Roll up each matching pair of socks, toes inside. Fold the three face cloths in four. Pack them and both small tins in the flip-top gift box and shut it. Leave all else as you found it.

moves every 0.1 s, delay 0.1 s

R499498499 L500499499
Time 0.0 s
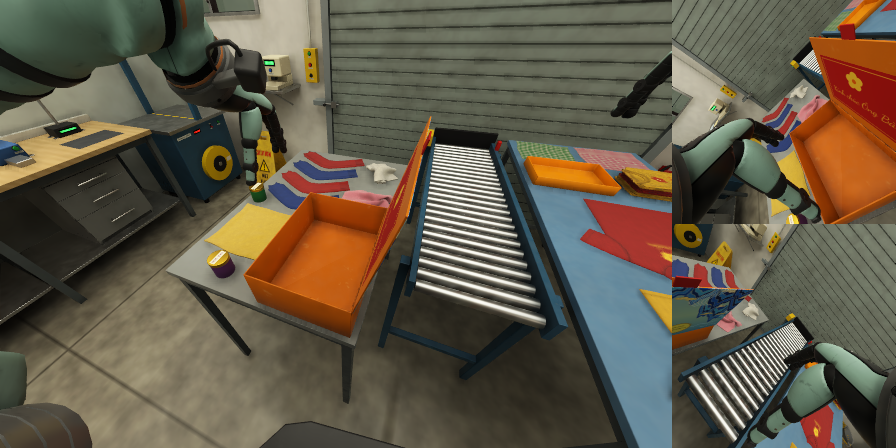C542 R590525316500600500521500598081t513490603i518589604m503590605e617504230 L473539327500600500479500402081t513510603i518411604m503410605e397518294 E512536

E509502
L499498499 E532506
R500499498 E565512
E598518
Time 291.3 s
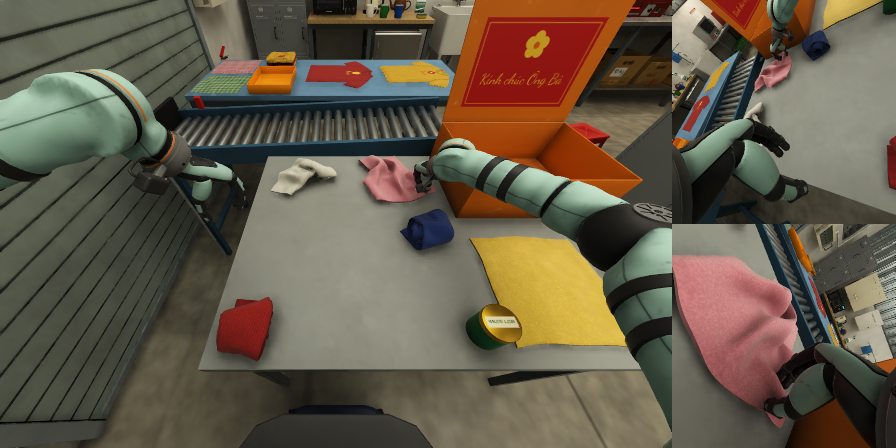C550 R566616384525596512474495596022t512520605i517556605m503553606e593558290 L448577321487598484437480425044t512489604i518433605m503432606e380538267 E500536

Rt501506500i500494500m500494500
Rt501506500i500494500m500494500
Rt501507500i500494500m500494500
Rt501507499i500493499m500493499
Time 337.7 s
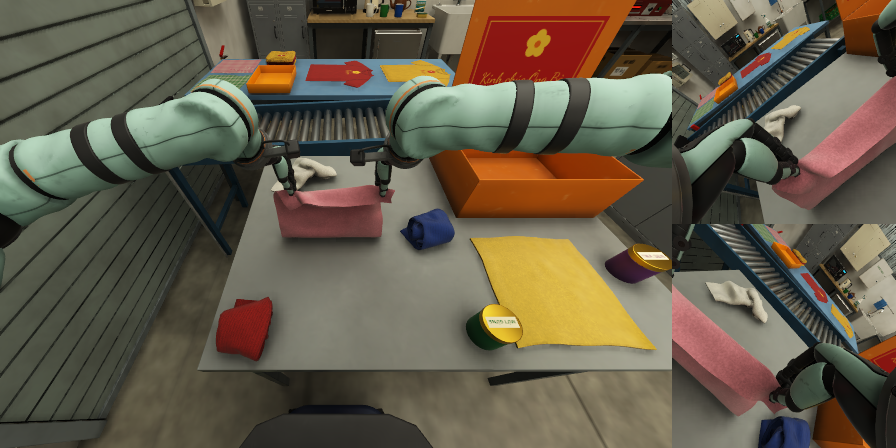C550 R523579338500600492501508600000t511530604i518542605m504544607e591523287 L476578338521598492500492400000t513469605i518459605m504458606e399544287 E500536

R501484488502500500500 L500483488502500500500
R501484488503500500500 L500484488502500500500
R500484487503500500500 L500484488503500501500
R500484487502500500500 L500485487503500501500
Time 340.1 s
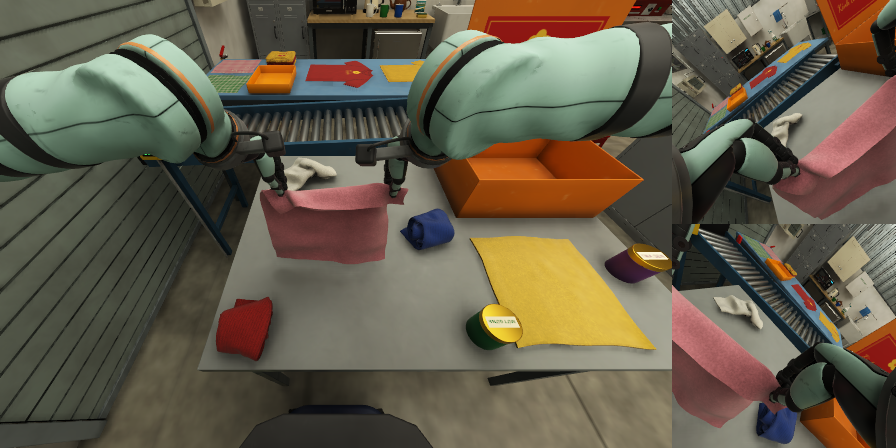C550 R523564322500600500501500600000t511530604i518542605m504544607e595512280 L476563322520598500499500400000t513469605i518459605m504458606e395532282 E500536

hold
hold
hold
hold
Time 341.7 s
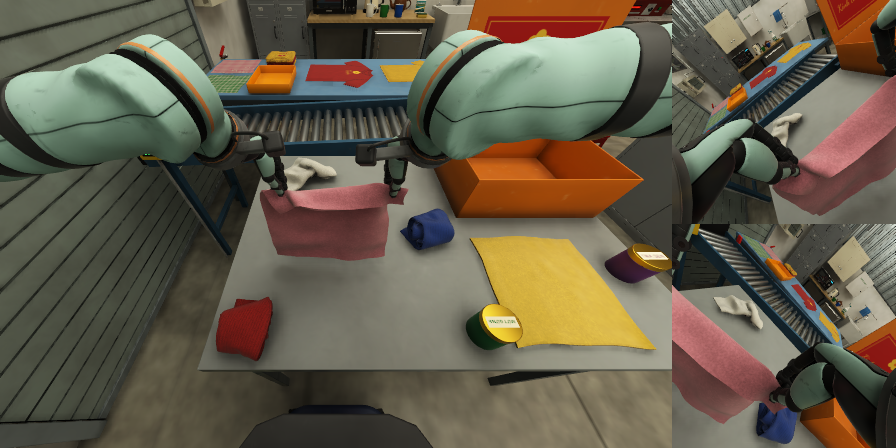C550 R523564322500600500501500600000t511530604i518542605m504544607e595512280 L476563322520598500499500400000t513469605i518459605m504458606e395532282 E500536

R500505502 L500506502
R501508503 L500508503
R501510504 L500509504
R500510504 L500510504
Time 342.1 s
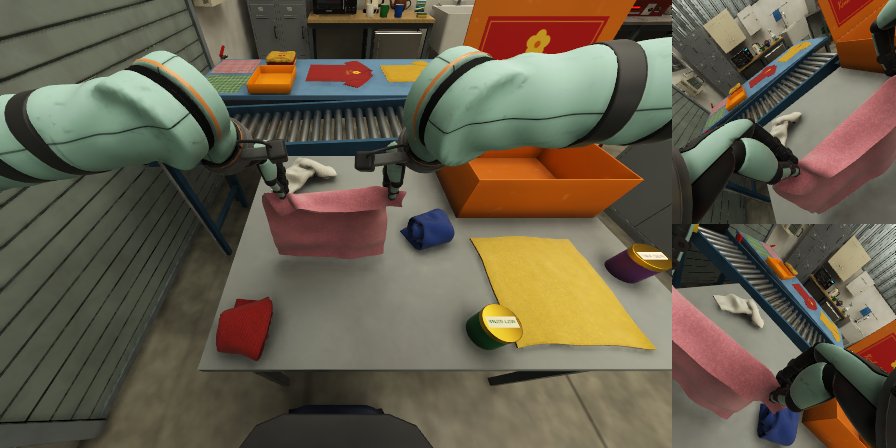C550 R523566323500600500501500600000t511530604i518542605m504544607e595513281 L476566323520598500499500400000t513469605i518459605m504458606e395534282 E500536

R500509505 L499509505
R500507505 L499507506
R501506506 L500506506
R501505507 L500505507
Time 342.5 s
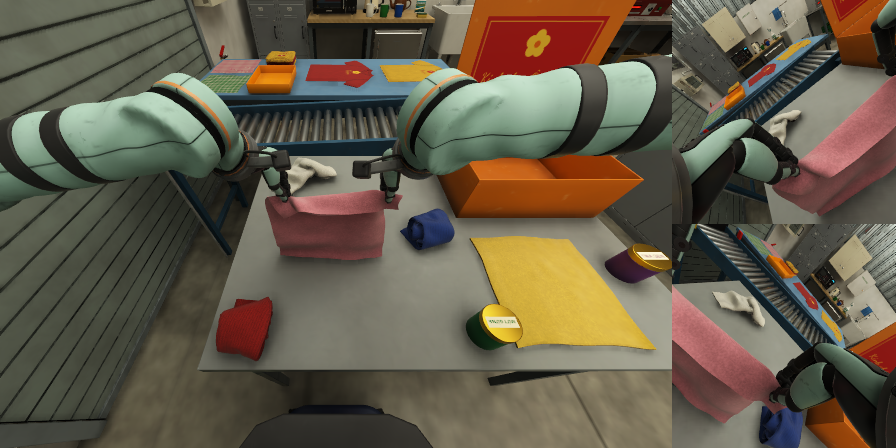C550 R523571326500600499501501600000t511530604i518542605m504544607e595516282 L476571326520598500499500400000t513469605i518459605m504458606e395537283 E500536

R501505508 L500505507
R501505508 L500504508
R500504508 L500504509
R500504508 L500505508
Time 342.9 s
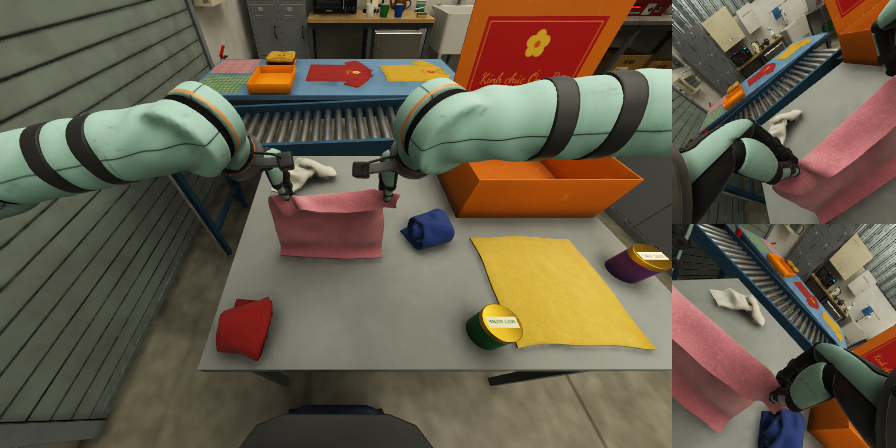C550 R523574330500600499501501600000t511530604i518542605m504544607e594519284 L476573330520598500499500400000t513469605i518459605m504458606e396539284 E500536

R500505508 L500505508
R501506509 L500506509
R501507510 L500507510
R500508510 L500507510
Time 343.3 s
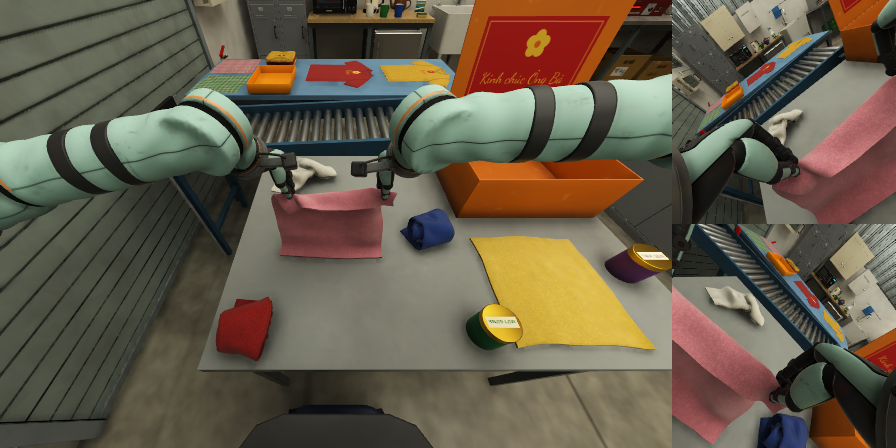C550 R523577334500600499501501600000t511530604i518542605m504544607e593522286 L476577334520598500499500400000t513469605i518459605m504458606e397542285 E500536

R500508510 L500508510
R500508510 L500508510
R500507509 L500508509
R501506507 L500506508
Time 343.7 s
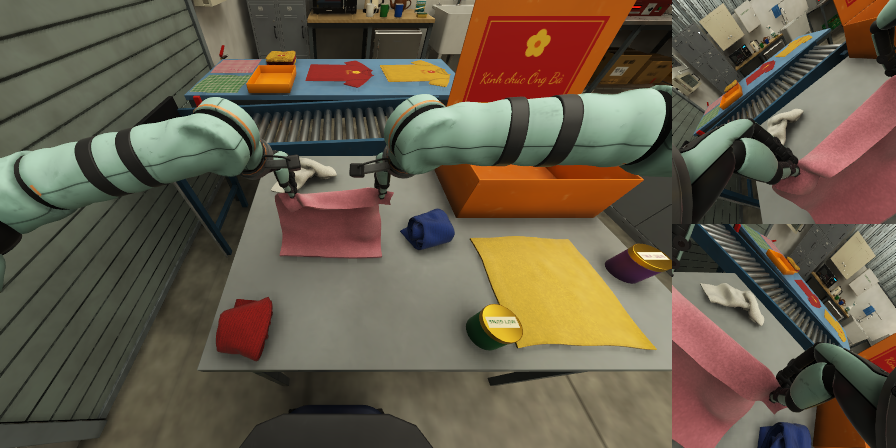C550 R523581339500600499501501600000t511530604i518542605m504544607e592525287 L476580339520598499499500400000t513469605i518459605m504458606e398546286 E500536

R501504506 L500504505
L499501502
hold
L500498499
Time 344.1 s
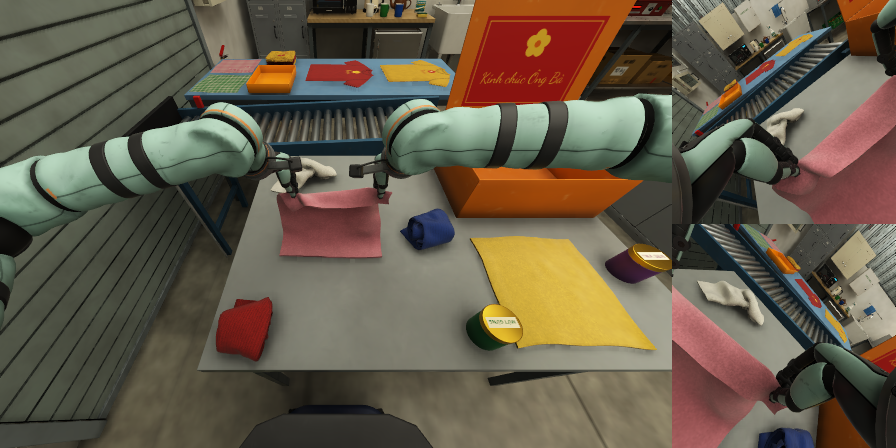C550 R523584341500600499501501600000t511530604i518542605m504544607e591527288 L476583341520598500499500400000t513469605i518459605m504458606e399547286 E500536

hold
hold
R500502502 L500502502
R499506505 L500506505499500501500
R499508508499500500500 L500508508
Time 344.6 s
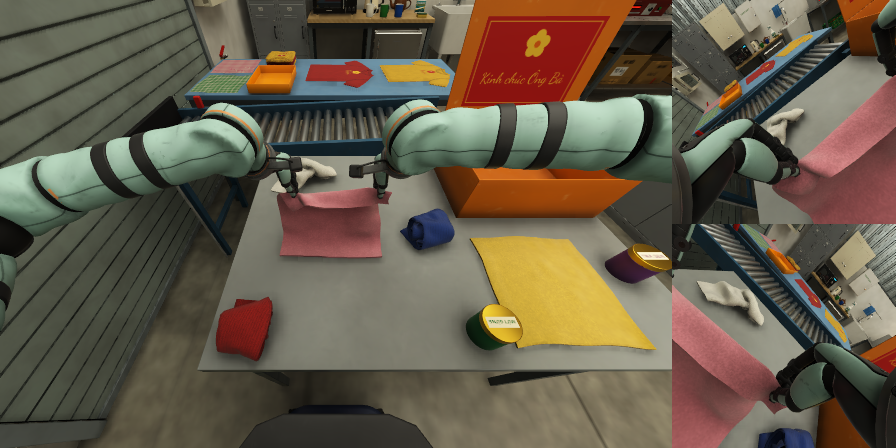C550 R523584342500600500501500600000t511530604i518542605m504544607e591528289 L476584342520598500499500400000t513469605i518459605m504458606e399548287 E500536

R499509509 L500509509499500501500
R499510509499500500500 L499510510
R499510508 L499511510500500501500
R499510507499500500500 L500511508499500502500
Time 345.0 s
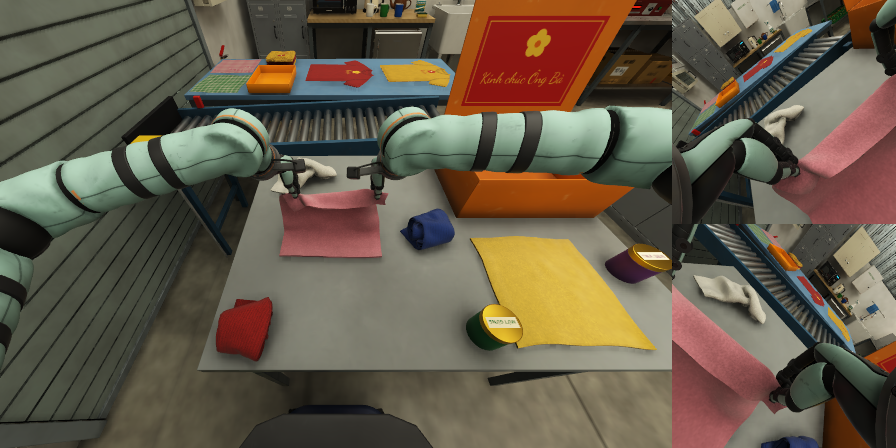C550 R522588345500600498501502600000t511530604i518542605m504544607e589531291 L476588346519598498499498400000t513469605i518459605m504458606e401551288 E500536

R500510506 L500510506
R500509505498499501500 L500509504498500501500
R500508503496499501500 L500508503496500501500
R501509502495500500500 L500508503495500501500
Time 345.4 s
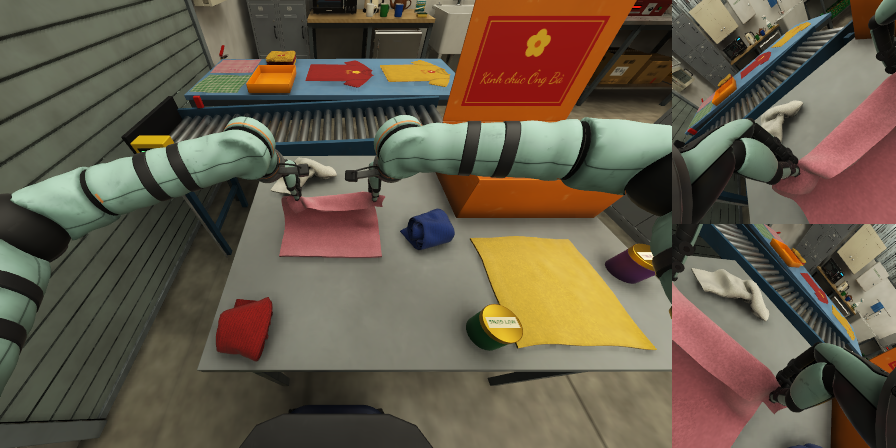C550 R522594349500600495500505600000t511530604i518542605m504544607e587534292 L476594350517598495500495400000t513469605i518459605m504458606e404553289 E500536

R500509502494500500500 L500509503494500500500
R500508502493500500500m501482489 L500508502494500500500
R501507501493500500500 L500507501493499500500
R501506499493500500500 L500506498493500500500
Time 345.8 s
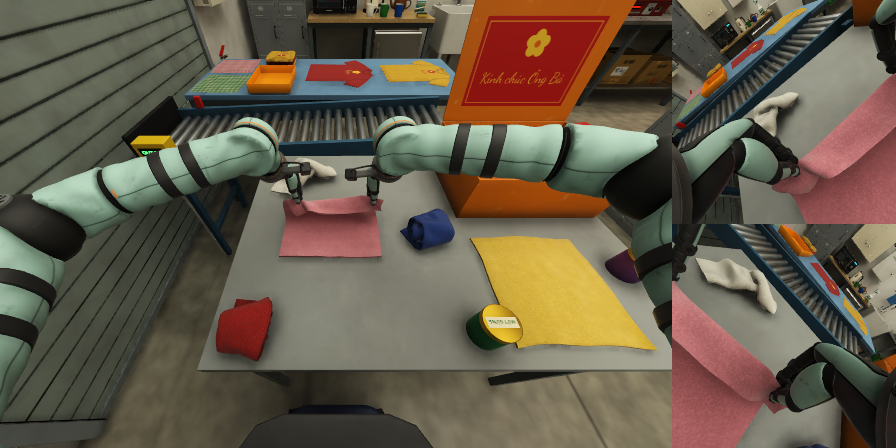C550 R522599350500599485500515599000t511530604i518542605m504544607e585537293 L476598351517598486499486401000t513469605i518459605m504458606e407555291 E500536

R500505495493500500500 L500504495493500500500
R500504491493500500500 L500504492492500500500
R500503489492500500500 L500503489492500500500
R500503488492500500500 L500503487493500500500
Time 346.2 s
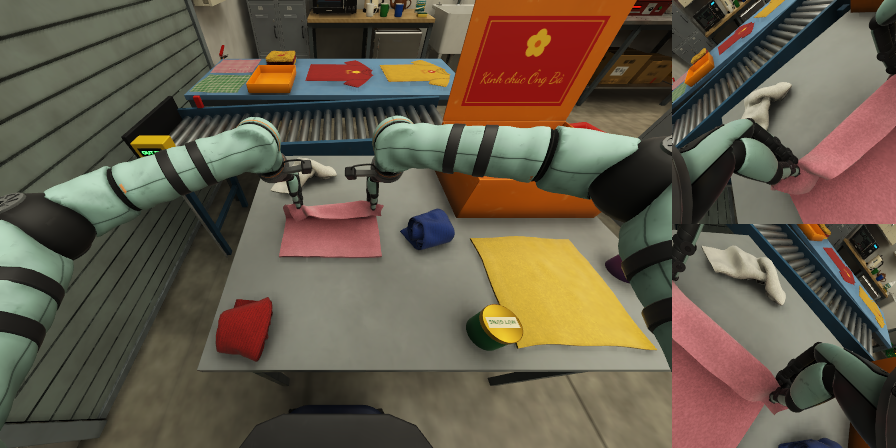C550 R522602348500597475500525597000t511530604i518542605m503544607e583539294 L476601349517595475500475403000t513469605i518459605m504458606e409555291 E500536

R500503487493500500500 L500503487493500500500
R500502485494500500500 L499502486493500500500
R501501484494500500500 L500502484494500500500
R501501483494500500500 L500502483494500500500
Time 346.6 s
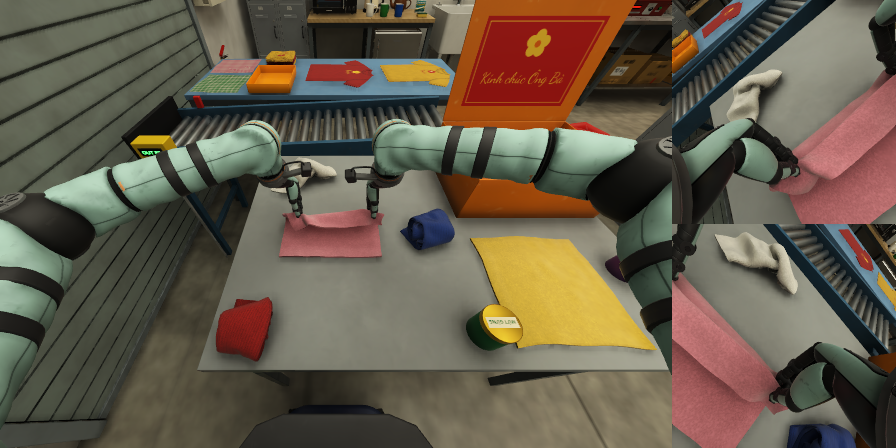C550 R522603343500593464500536593000t511530605i518542605m503544606e583539294 L476603344517592465500464407000t513469605i518459605m504458606e408555291 E500536

R500501483494500500500e499498500 L500501483494500500500
R500501487496500500500 L499501486496500500500
R500502490497500500500 L499502489497500500500
R501504493 L500504494
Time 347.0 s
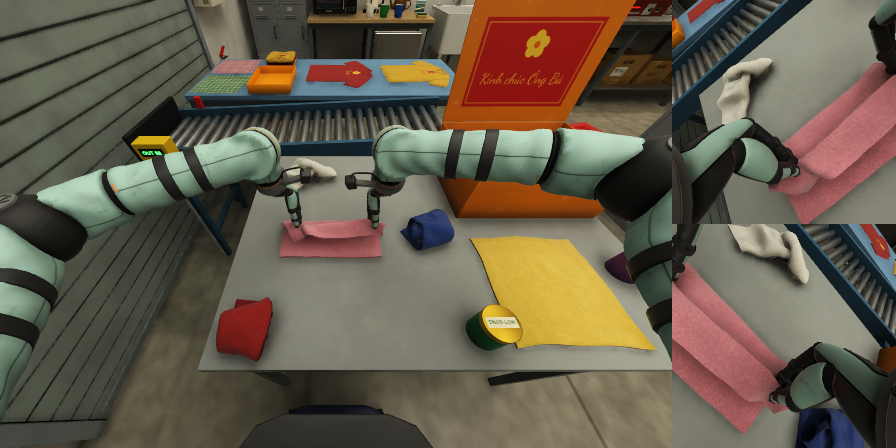C550 R522605337500591458500542591000t511530605i518542605m503544606e584538294 L476604337517589458500458409000t513469605i518459605m504458606e406555290 E500536

R501505497 L500505497
R500506499 L500506498
R500507499 L500507499
R501507500501500500500 L500507501501500500500
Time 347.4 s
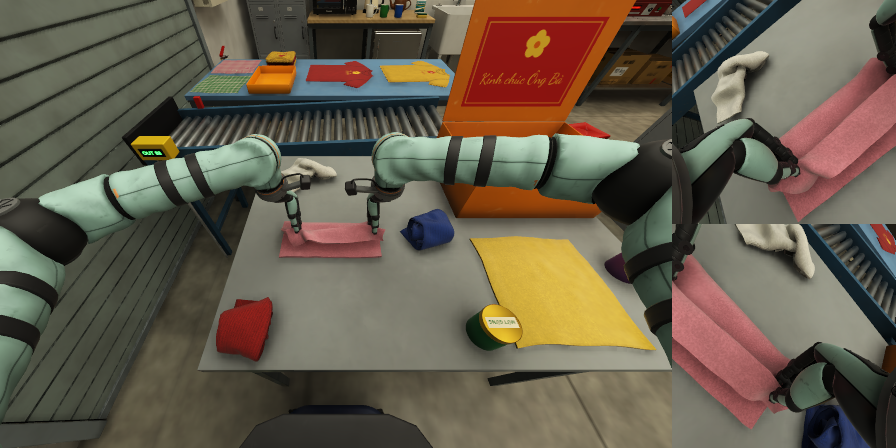C550 R522608335500590456500544590000t511530605i518542605m503544606e584539294 L476607335517589457500456410000t513469605i518459605m504458606e406556290 E500536

R501507501502500500500 L500506502502500500500
R500506502503500500500 L500506502502500501500
R500504503 L500505502502500500500
L500502501502500500500
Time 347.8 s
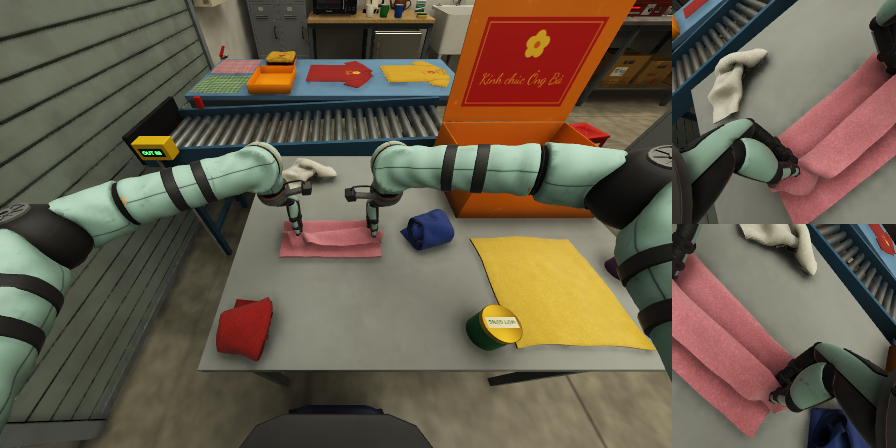C550 R522611336500591458500542591000t511530605i518542605m503544606e584542294 L476611336517589458500458409000t513469605i518459605m504458606e407558290 E500536

hold
R500498499501500500500
hold
hold
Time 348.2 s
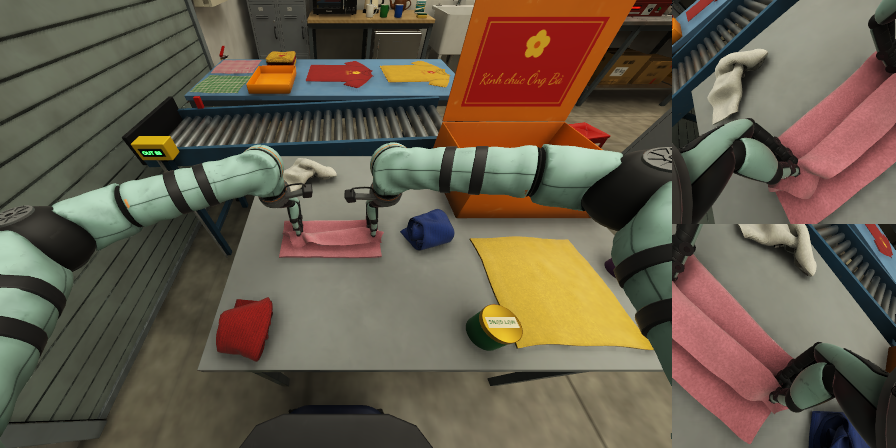C550 R522612336500591459500541591000t511530605i518542605m503544606e584542294 L476612337517590460500459409000t513469605i518459605m504458606e407559290 E500536

R500500498504500500500 L499499499504500501500
R500501497509500500500 L499500498508500502500
R501501496512500500500 L500501496512501502500
R501501496514501500500 L500502496514501502500
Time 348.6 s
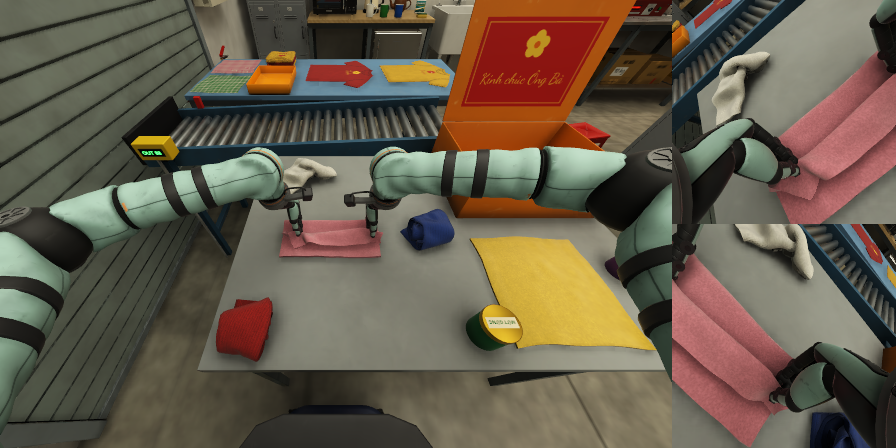C550 R522613336500594465500535594000t511530605i518542605m503544606e585542294 L475612337515593465501465406000t513469605i518459605m504458606e405559289 E500536

R500502496515500500500 L499502496514501503500
R500502497514500500500 L499502497513501503500
R500501497511500500500 L500502497511500502500
R500501497509500500500 L500501498509500502500
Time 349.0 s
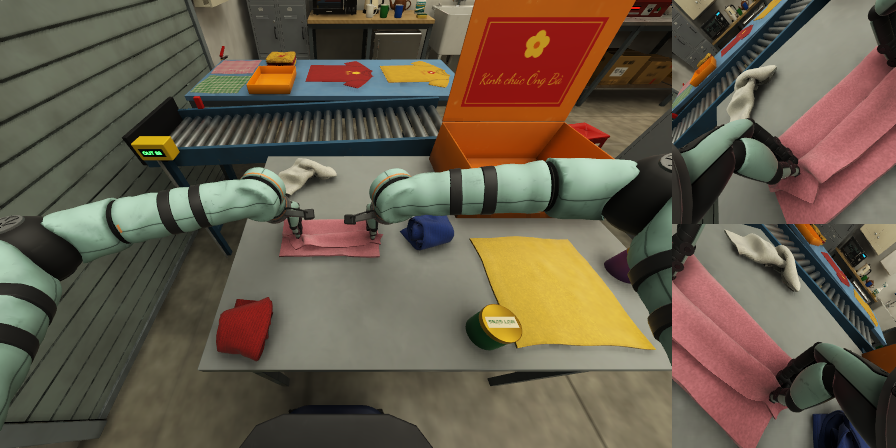C550 R522614336500599486501514599000t511530604i518542605m503544607e588543293 L475614337511598485500485401000t513469605i518459605m504458606e402561287 E500536

hold
hold
L500501499500500500500
hold
hold
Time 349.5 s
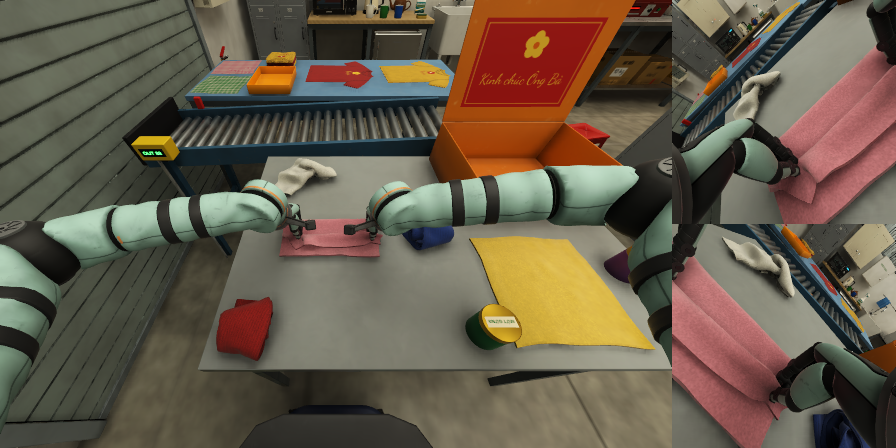C550 R522614336500600494501506600000t511530604i518542605m503544607e589544293 L475614337510599493500493400000t513469605i518459605m504458606e402563287 E500536

R500499499501500500500t507539477i498477486m502482490 L500500498500500500500t505459475i496526484
R500499498t505528487i499487493m501492494 L500500497501500500500t503471485i498515492m500505495
R500500497501500501500t503502498i500509500m500510499 L499501497t500498497i500490501m499487500
R500500496t502482501i501522501m500524500 L499501496501500501500t500518500i500477501m500480500
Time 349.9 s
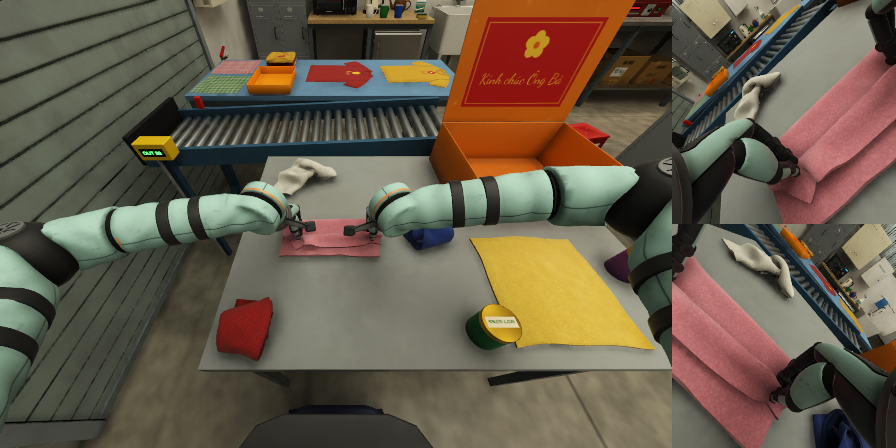C550 R522614336500600495501505600001t510531604i517543605m503545606e589543293 L475614336510599494500494400000t513469605i518458605m504456606e401563287 E500536

R501499496501500500500t502478500i501524500m500520499 L499500496501500501500t500522499i500477500m500477499
R501499496502500500500t501479500i501522499m501519498 L500500496502500501500t500524500i499477498m500480499
R500499496502500500500t500491499i500515498m501512498 L500500496t500516499i499483497m500485499
R500499496t500498500i500510499m501508499 L500499495502500501500t500507499i499488497m500490499
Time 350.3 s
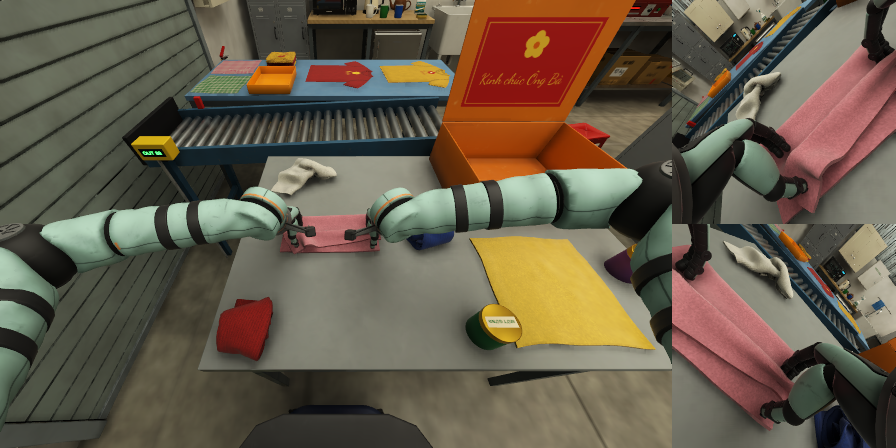C550 R522615334500600497501503600042t513512605i518566605m503567605e590544292 L475615335509600496500496400040t513487604i518435605m504434604e401563286 E500536

R500499495501500500500t500501500 L500499495t500501500
R500499495502500500500i500501500m500501500 L500499495502500501500t500491500i500505501m500500501
R500499495502500500500t500509500i500495501m499499501 L500498495t501478498i500516502m500508501
R500499495t501517498i500487501m499495501 L500499495502500500500t502466492i500525499m500514500
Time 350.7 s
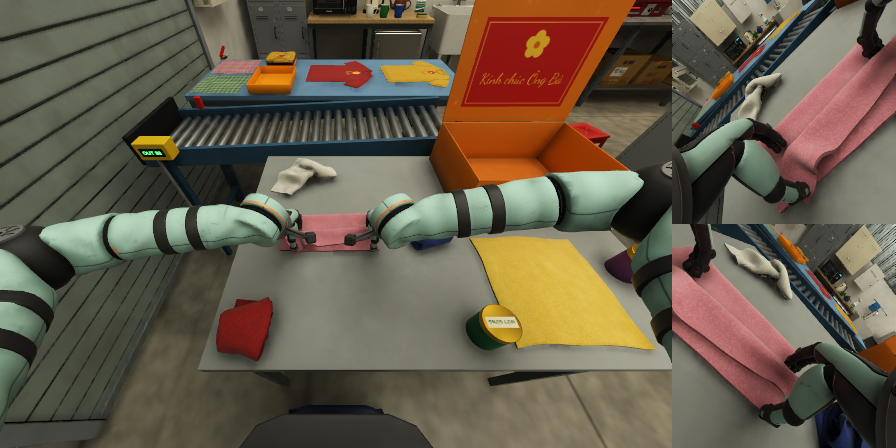C550 R522615333500600500501500600051t513511604i518575604m504574604e590544292 L475615333508600500500500400049t513489604i517428604m504426604e400564286 E500536

R500499495501500500500t502525494i499481499m500491500 L500499496t503467489i500524496m500514498
R500499496502500500500t502522494i499483498m500490499 L500499496501500501500t501482494m500511498
R500499497t499485502i500504501m500498501 L500499496502500501500t500498501i500506499m500507500
R500499497i501511501 L500499497t499504503i500502500m500503501
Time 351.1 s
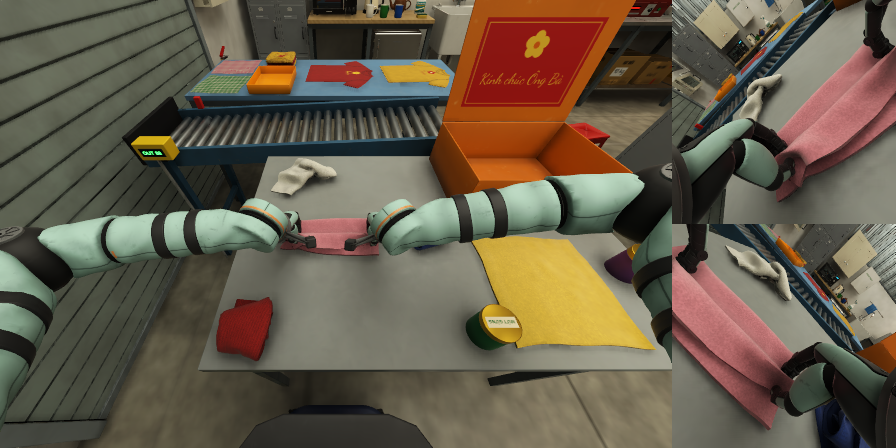C550 R522615331500600502501498600013t514535600i517557604m504565604e591544292 L475615332507600502500502400005t515462599i517447603m504441603e400564285 E500536

R500498497i501513501m500503501 L500499497t499506503i500501501
R500498497501500500500i500508500 L500499497t499506503
R500499498i500505500m500501500 L500499498501500500500
Ri500501500 Lt499504502i501499501m500501501
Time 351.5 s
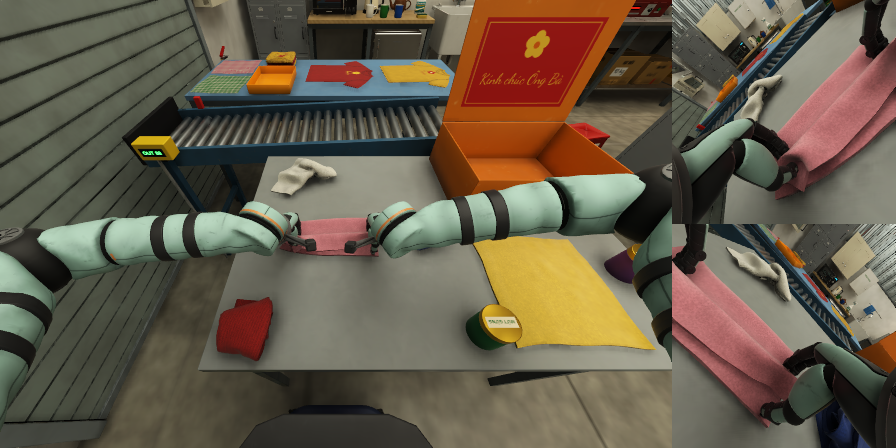C550 R522615330500600503501497600045t513512604i518571605m504568605e591545292 L475615331507600503500503400010t514468602i517447604m504443604e400564285 E500536

Ri500498500 L500499499t499504502
Ri500497500
Ri500497500
Lt500501500m500501500
Ri500498500
Ri500498500
R500499499
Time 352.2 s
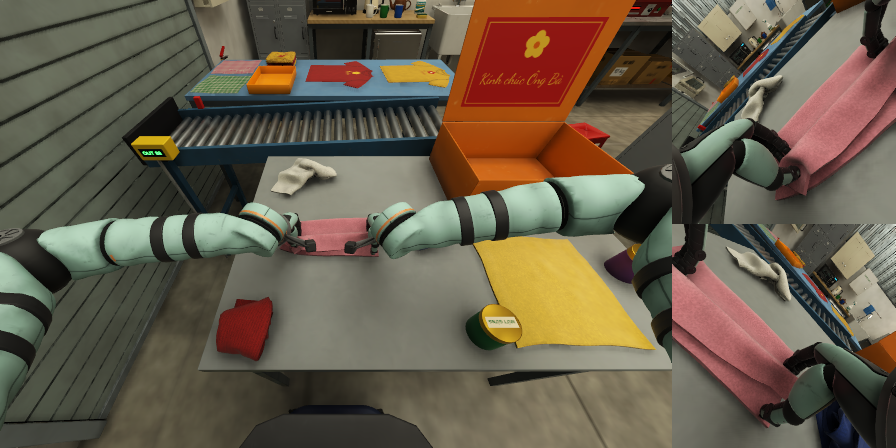C550 R522615330500600503501497600044t513511604i518568605m504568605e591545292 L475615331507600504500504400013t513471604i518447605m504444605e400564285 E500536

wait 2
R500495500499500500500 L500495499498500500500
R500491500497500500500m500499500 L500491499496500500500
R500487500495500500500 L500488500496500500500
R501485500495500500500 L500485500495500500500
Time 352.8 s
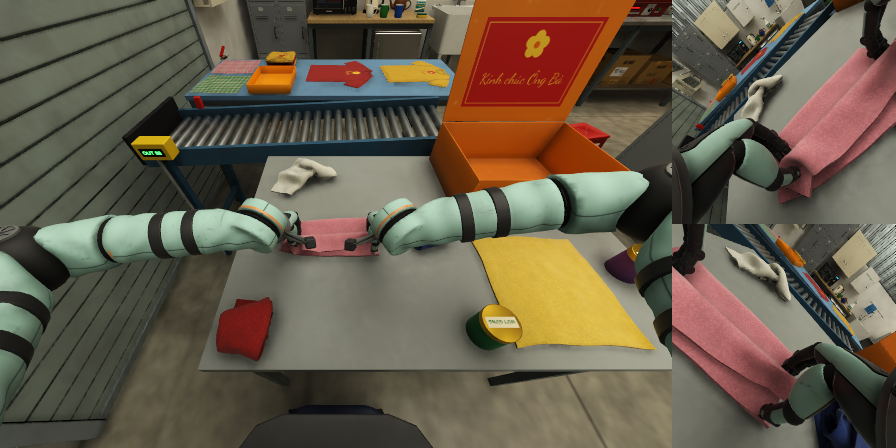C550 R522613331500600501501499600044t513511604i518567605m504568605e591543292 L475613331507600501500501400014t513472604i518447605m504444605e400563285 E500536

R501484500495499500500i500501500 L499483500494500500500
R501484500494500500500e499486499 L499483500495500500500t500501500
R500484501494500500500m500501500 L500485500495500500500t500509500i500494500m500497500
R500486501495500499500 L500486499495500500500t500514500i500489500m500491500
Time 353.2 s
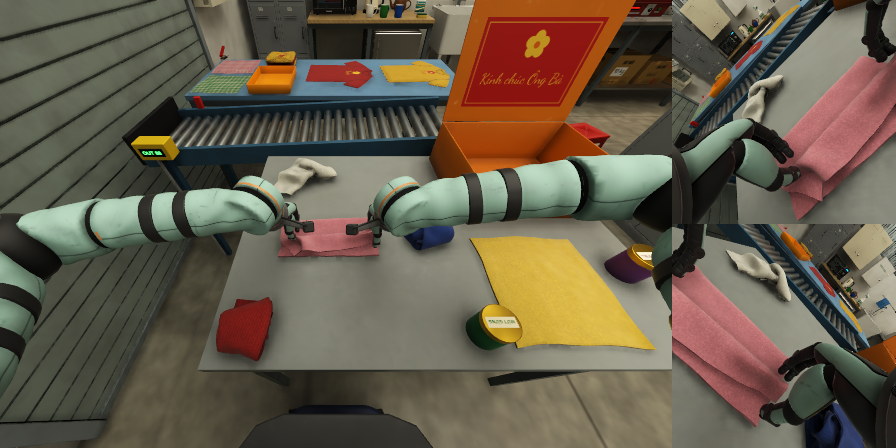C550 R522607331500600493500507600044t513511604i518567605m504567605e591538291 L474607331507600493500493400014t513472604i518446605m504444605e400558286 E500536

R501488500496500500500 L500488499496500501500t500515500i500487500m500489500
R500490499497500500500 L500490500497500500500
R500494499 L500494499498500500500
hold
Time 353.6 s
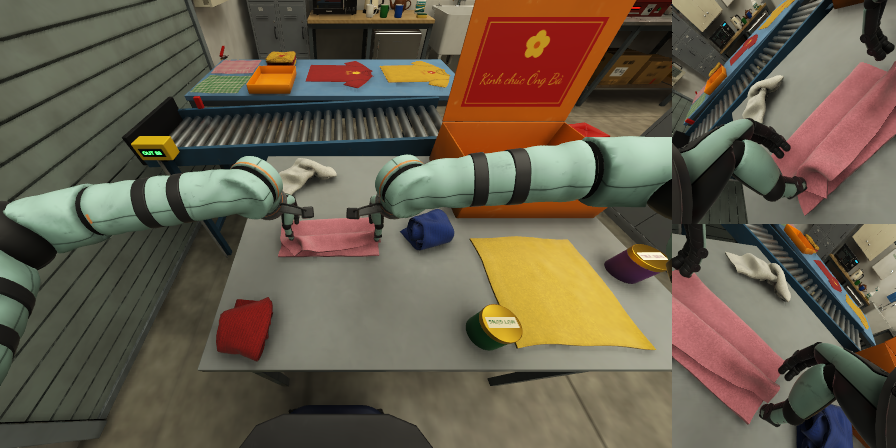C550 R522602331500599486500514599044t513511604i518568605m504568605e591534290 L474602331507599487500487401040t513487604i518434605m504434605e401554287 E500536

hold
hold
Rt500505500i500495500m500495500 L501499499501503500500t500494500i500505500m500505500
R500499500501500500500 L501499498501507499500
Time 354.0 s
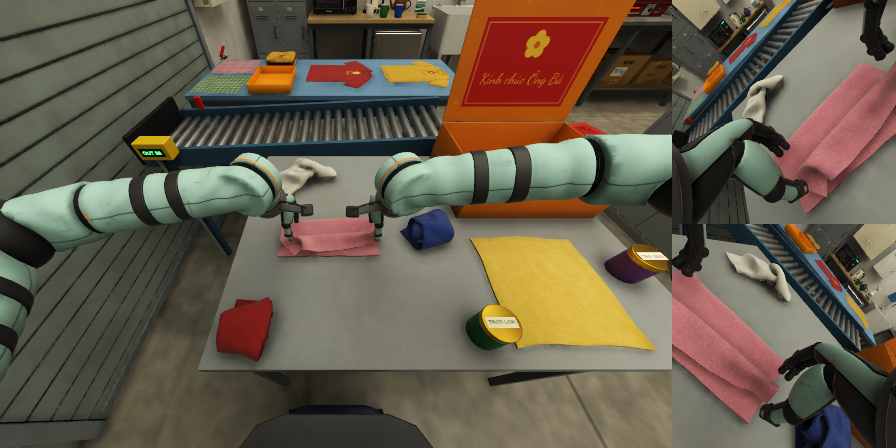C550 R522602331500599486500514599044t513511604i518568605m504568605e591534290 L474602331507599486500486401044t513489604i518432605m504433605e401554287 E500536

R500500501502500501500i500495500m500495500 L501499498501509499500i500505500m500505500
R500500501502500501500t501509499i500495499m500497499 L501499498501510499500t500497500i500505500m500505500
R500499501502500500500t500501500i500499500m500499500 L501499497502512499500t500497500i500504500
R500499501502500500500t500506499i500496499m500497499 L501500497502514499500t500501500i499500500m499500500
